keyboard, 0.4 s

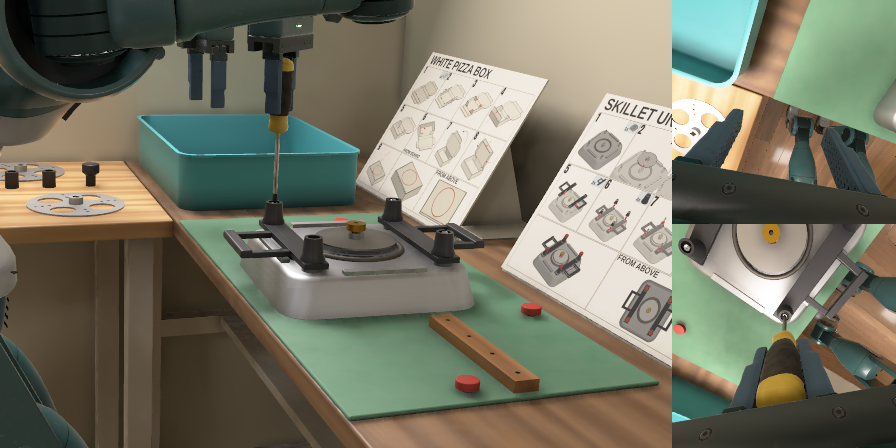R -66 202 1406, 1 100 0, -38 0 -93, 29. L -194 230 1637, 2 100 0, 49 -1 -87, 80. Base. Camera 1241, 1 25 97, 100 -6 0

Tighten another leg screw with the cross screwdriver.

R> d1 s1 e50 x29
